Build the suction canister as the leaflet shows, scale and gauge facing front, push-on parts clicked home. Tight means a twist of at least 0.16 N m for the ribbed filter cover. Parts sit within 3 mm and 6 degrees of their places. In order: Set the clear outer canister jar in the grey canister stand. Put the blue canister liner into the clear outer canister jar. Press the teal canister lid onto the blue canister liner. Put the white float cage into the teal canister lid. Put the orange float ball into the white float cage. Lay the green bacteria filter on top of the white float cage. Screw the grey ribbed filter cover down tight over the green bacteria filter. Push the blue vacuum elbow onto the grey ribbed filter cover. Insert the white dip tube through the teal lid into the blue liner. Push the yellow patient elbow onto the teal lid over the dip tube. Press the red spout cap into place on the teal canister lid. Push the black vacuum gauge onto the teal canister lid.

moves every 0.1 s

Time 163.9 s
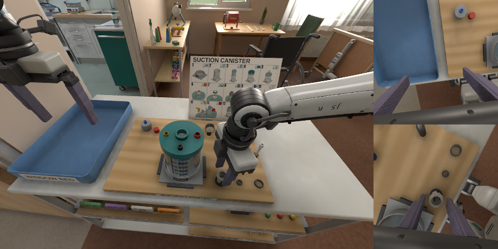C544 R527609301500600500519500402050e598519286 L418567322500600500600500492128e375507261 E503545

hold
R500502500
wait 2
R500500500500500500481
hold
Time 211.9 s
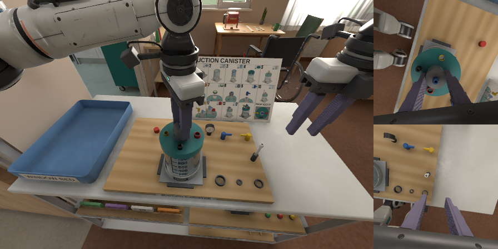C544 R572567311500600500600500493043e624518260 L495572317499600500462500592044e423517301 E503545

L500500500
hold
hold
hold
L500500500500501500510
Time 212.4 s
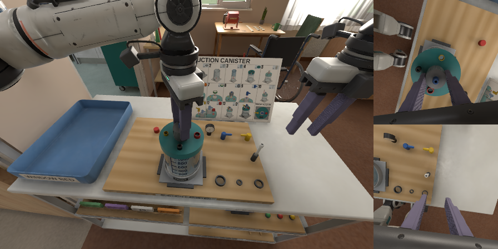C544 R572567311500600500600500493043e624518259 L495572316499600500463500593044e423517301 E503545

L500500500500501500509
hold
hold
hold
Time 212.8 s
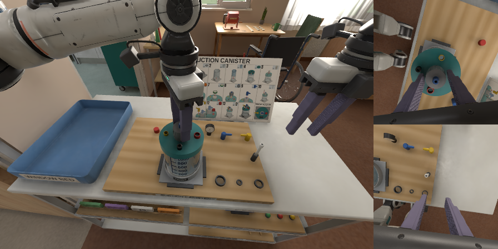C544 R572567311500600500600500493043e624518259 L495572316499600500463500593053e423517301 E503545

hold
L500500500500497500500
L500500500500480500500
L500500500500460500500e500493498
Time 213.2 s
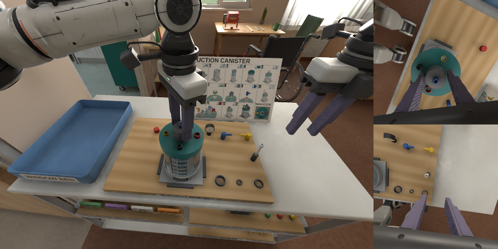C544 R572567311500600500600500493043e624518259 L495572316499600500445500583053e423517301 E503545

L500500500500450500500
L500500500500451500500e499491497
L500500500500468500500
L500500500500488500500
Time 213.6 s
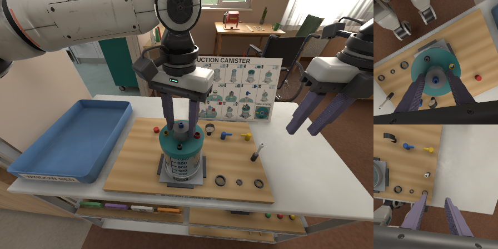C544 R572567311500600500600500493043e624518259 L495572316500600499408500540053e422513300 E503545

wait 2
L500500500500500500460
L500500500500500500460
L500500500500500500460
hold
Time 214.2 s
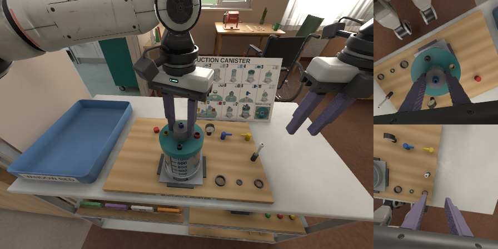C544 R572567311500600500600500493043e624518259 L495572316500600499408500539044e422513300 E503545

L500500500500500500490
L500500500500500500490
L500502500500500500490
L500507500
L500509500500504500500
L500510501500510500500
L499511501500516500500
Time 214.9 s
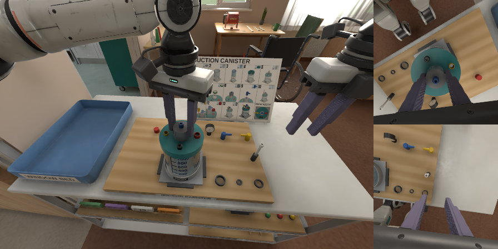C544 R572567311500600501600500493043e624518260 L495572317500600499411500545044e423514301 E503545

L499511500500518500500
L500511500500515500500
L500511500500509500500
hold
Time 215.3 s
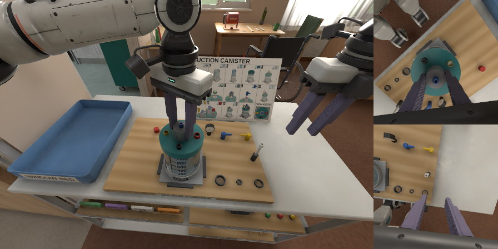C544 R572567311500600501600500493043e624518260 L495572317500600500420500560044e423515301 E503545

hold
L500505500
L499501500500501501500
L500500500500497501500
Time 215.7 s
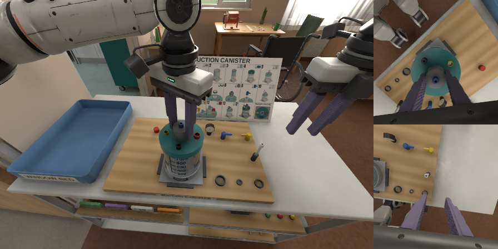C544 R572567311500600500600500493043e624518259 L495572316500600500420500560044e422515300 E503545

L500500500500493500500e500495499
L499500500500494500500
hold
hold
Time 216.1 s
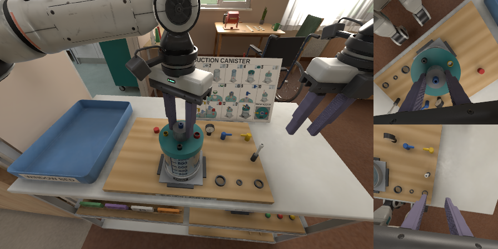C544 R572567311500600500600500493043e624518259 L495572316500600500417500555044e422514300 E503545

hold
hold
R500500500500500500496 L500500500500500501511
hold
hold
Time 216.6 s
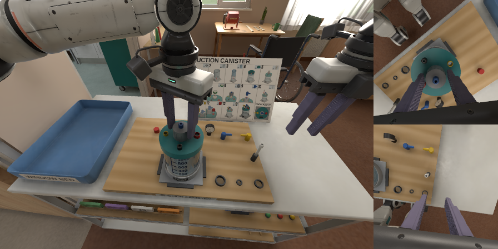C544 R572567311500600500600500493040e624518259 L495572317499600500417499555055e422514300 E503545

hold
R497504503500503500500 L500495500
R491511510500508500500 L500485500
R484519518500516500500 L495477500500497500500
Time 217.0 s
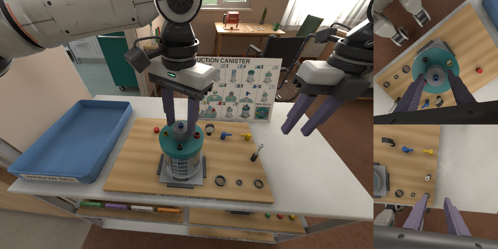C544 R569571314500600500599500484039e623518261 L495568316499600500416499555055e423513300 E503545

R477527526500526500500 L486475501500492500500
R474531530500534500500 L471481502500484499500
R474531531500537500500 L455491504500475499500e460496485
R474530530501539500500e476503526 L446500504500468500500e454499481
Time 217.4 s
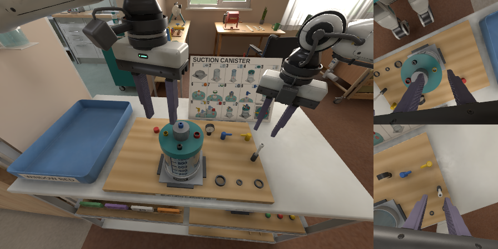C544 R559583327500600499579500438039e614520274 L480561318500600500404500528055e412509296 E503545

R474529529501539500500e475503525 L446503504500464500500e456503480
R475529529501539500500e473507525 L448504503499463500500e460505479
R475531529501539500500e471510524 L450505503499463501500e464505478
R474531530501537500500 L451505503500463501500e467506477
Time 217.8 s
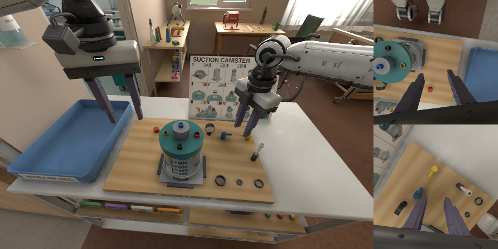C544 R548597339501600499531499405039e602523285 L457563319500600500404500472055e394511286 E503545

R473531531501535501500 L452504504500464501500e468507476
R477527527501528501500 L450504504500464500500e471508475
R484520520501518500500 L448505504500463501500e473508474
R490511512501510500500 L448505503500465501500
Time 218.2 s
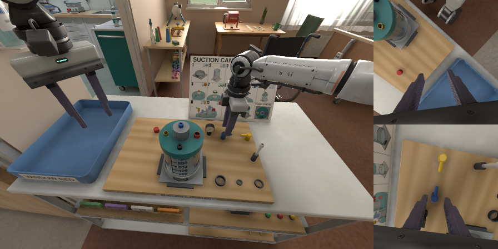C544 R539607349500600499495499400039e588529293 L435565321500600500433500425055e380515275 E503545

R496504505 L450504503500469501500
L458504503500477501500
R500500500501500500500 L470503502500485501500
L483502501500492500500
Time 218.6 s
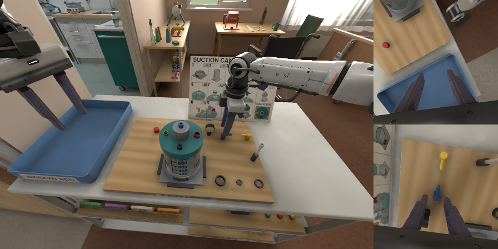C544 R538608350500600500493500400039e587529294 L418567322500600500460500408055e373519266 E503545

L493500501
hold
hold
hold
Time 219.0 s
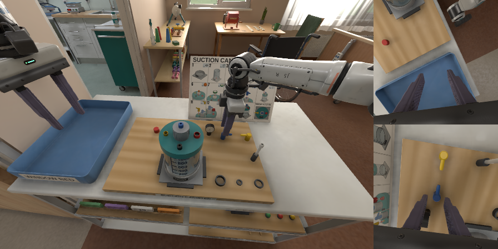C544 R538608350500600500493500400039e587529294 L418566322500600500461500408055e372520265 E503545

R501510499
R501519498
R501523498
R500520500500499500500
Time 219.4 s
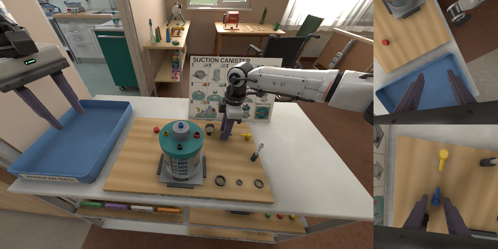C544 R538615349500600500494500400039e587532294 L418566322500600500461500408055e372520265 E503545

R500512500
R500504500
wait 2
R500500500500500500460
hold
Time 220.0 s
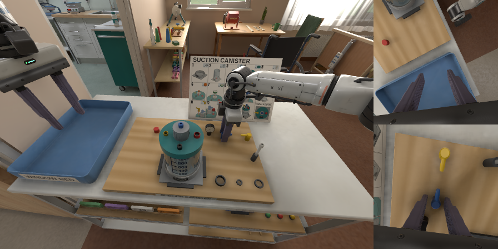C544 R538617349500600500494500400039e587534294 L418566322500600500461500408055e372520265 E503545

hold
hold
hold
hold
R500494500
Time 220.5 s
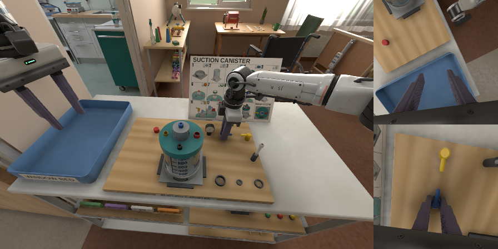C544 R538617349500600500494500400020e587534294 L418566322500600500461500408055e372520265 E503545

R500485500
R497472498
R493460495
R487453490
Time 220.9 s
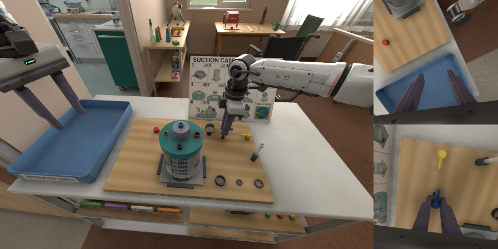C544 R537606348500600501494501400020e588528293 L418566322500600500461500408055e372520265 E503545

R479451484499501500500
R471453478
R466457474
R463460472
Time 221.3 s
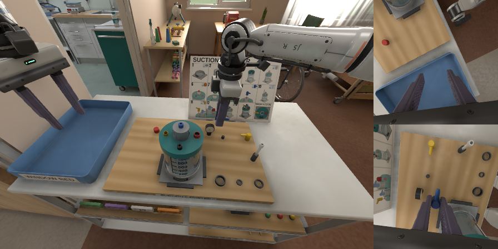C544 R525585340500600500493500400020e584518293 L418566322500600500461500408055e372520265 E503545

R463461472
R463462472e479475498
R462462471
R463463472
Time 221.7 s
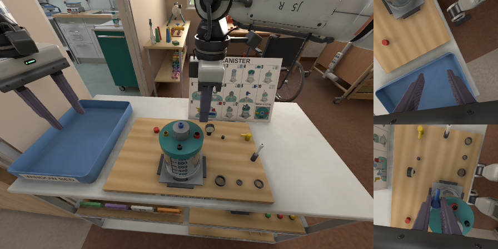C544 R509568327500600500493500400020e575507292 L418566322500600500461500408055e372520265 E503545

R465466473
R470476478
R478488484
R488497491
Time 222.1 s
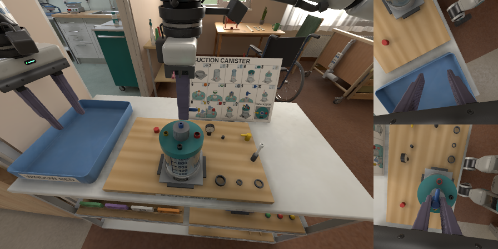C544 R496558317500600500493500400020e566501291 L418566322500600500461500408055e372520265 E503545

R496500497
hold
hold
R500506501
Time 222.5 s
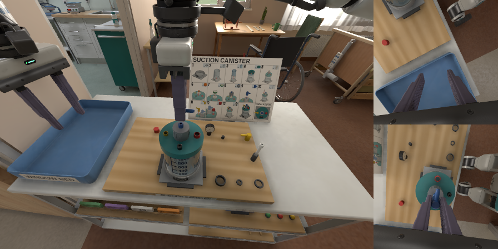C544 R495558316500600500493500400020e565501291 L418566322500600500461500408055e372520265 E503545

R500512501501501500500
R500514501
R499511500
R499509500
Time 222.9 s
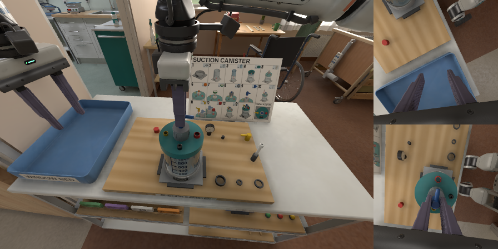C544 R495563317500600501492501400020e565503292 L418566322500600500461500408055e372520265 E503545

R500509500
R500509500
R500508501
R500510501
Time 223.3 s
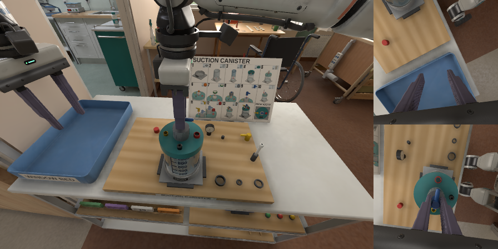C544 R495565317500600501492501400020e566504293 L418566322500600500461500408055e372520266 E503545

R500513501
R500517501
R500520501
R500521500499500500500
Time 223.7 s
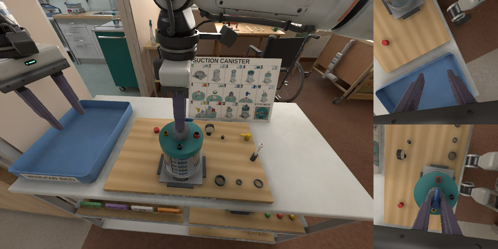C544 R494566317499600502492502400020e566505293 L418566322500600500461500408055e372520266 E503545

hold
R501514500
R501508500
R501503500
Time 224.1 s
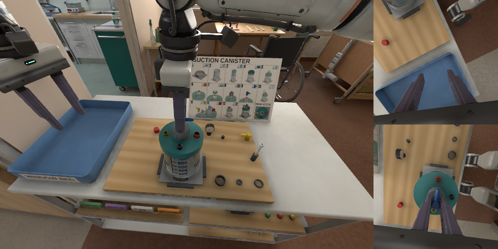C544 R495566317498600501492500400020e567505293 L418567322500600500461500408055e372520266 E503545

R500500500 L500500501
R500499500
hold
hold
R500500499500501500510
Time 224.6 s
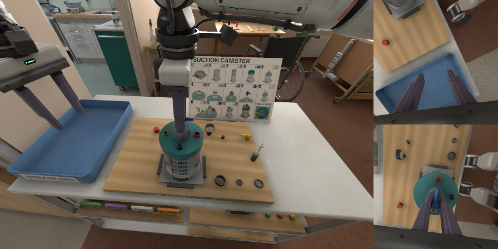C544 R495566317500600500492500400020e566505292 L418566322500600500461500408055e372520265 E503545

R500500499500501500509
R500500500500500500500
hold
hold
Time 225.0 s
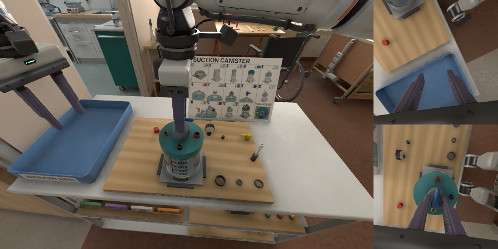C544 R495566316500600500492500400029e566504292 L418566322500600500461500408055e372520265 E503545

hold
R500495500
R500487500
R500483500
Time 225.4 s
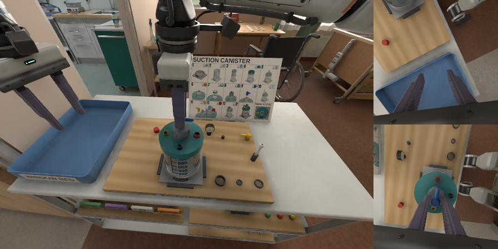C544 R495562316500600500492500400029e566503292 L418567322500600500461500408055e372520265 E503545

R500483500
R501488500500500499500
R500495500
R500499500
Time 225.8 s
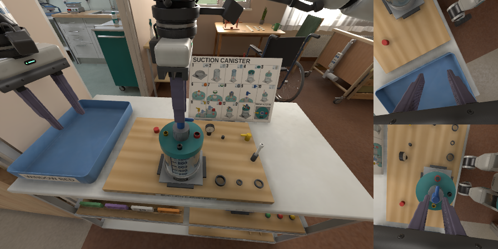C544 R495558316500600500492500400029e565501291 L418567322500600500461500408055e372520265 E503545

hold
hold
R500500500500500500471
hold
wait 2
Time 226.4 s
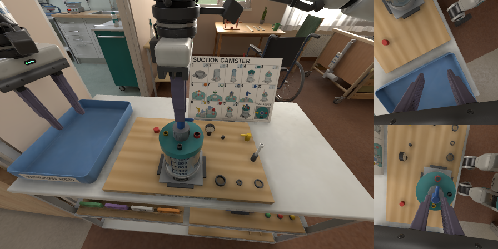C544 R495558316500600500492500400014e565501291 L418567322500600500461500408055e372520265 E503545

hold
hold
R500502500
R500505500
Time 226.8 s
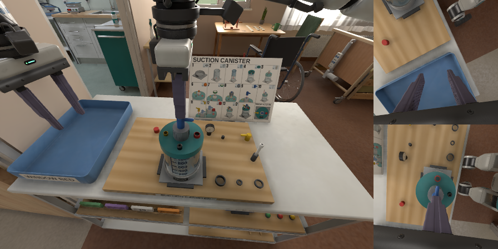C544 R495558316500600500492500400000e565501291 L418567322500600500461500408055e372520265 E503545

R500508500
R500511500
R500514500
R500519500
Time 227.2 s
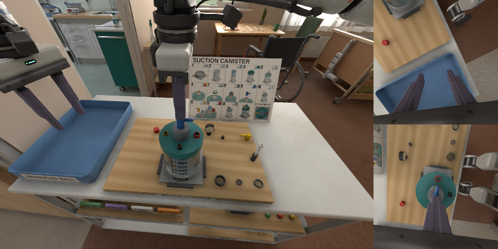C544 R495559317500600501492501400000e565502292 L418567322500600500461500408055e372520266 E503545

R500522500e502506502
R500523500
R500524500
hold
R500520500
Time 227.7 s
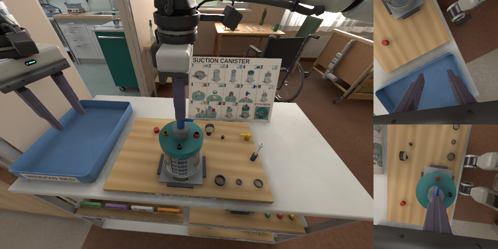C544 R495560317500600502492502400000e565501292 L418567322500600500461500408055e372520266 E503545

R500514500
R500506500
R500499500
R500495500
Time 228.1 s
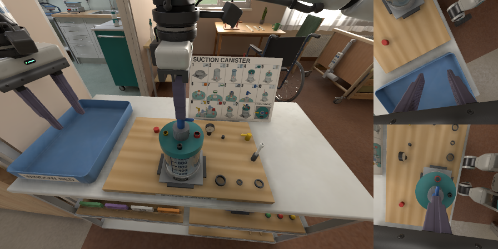C544 R495559316501600500492500400000e565501291 L418566322500600500461500408055e372519265 E503545

R500494500
hold
hold
hold
R504493500500500500535
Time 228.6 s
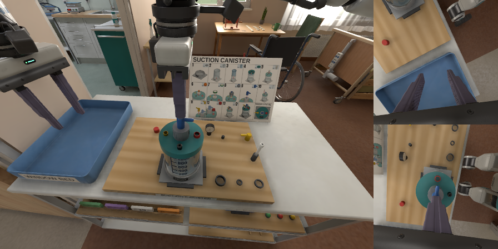C544 R495558316500600500492500400000e565501291 L418566322500600500461500408055e372519265 E503545

R511488501
R527496503
R541510504
R549522504
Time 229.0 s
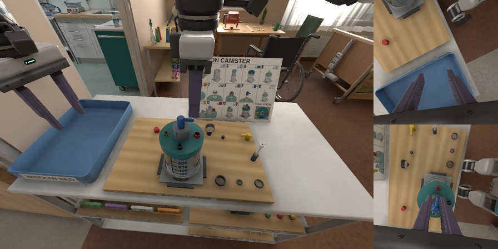C544 R506557318500600501492501400030e575501289 L418566322500600500461500408055e372520265 E503545

R550529504
R549531504e544517490
R548530504499499500500e540516488
R549530504
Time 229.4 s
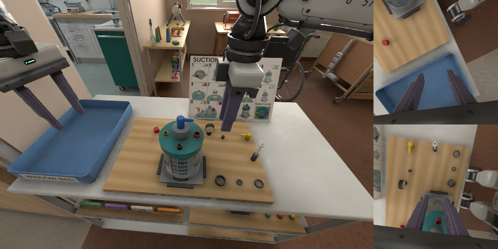C544 R527569319500600500493500400035e594509285 L418566322500600500461500408055e372520265 E503545

R549531504
R549531504
R548530504
R545528504
